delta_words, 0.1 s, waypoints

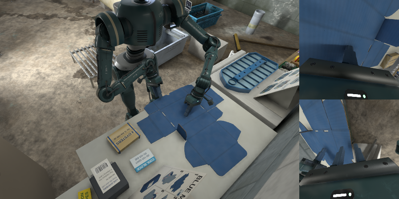R 89 778 687, 35 82 -46, -51 58 64, 30. L 248 786 555, -28 89 -36, -71 -44 -55, 0. Base. Camera 802, 3 77 64, 100 -4 0

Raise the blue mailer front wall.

R near 1 ccw 1 L left 2 down 6 away 2 tipaway 1 B500500500
